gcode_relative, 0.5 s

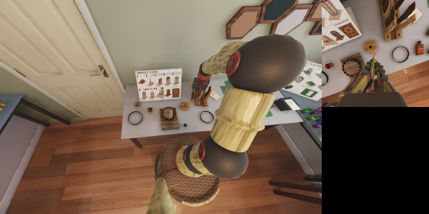R 440 -205 251, 0 0 -100, -48 -88 0, 6. Base. Camera 40 172 941, 48 -13 -87, -26 -97 0

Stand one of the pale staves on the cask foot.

G91 G1 X-17.1 Y39.8 Z-0.6 A0.1 B0.1 C49.5 S0.0
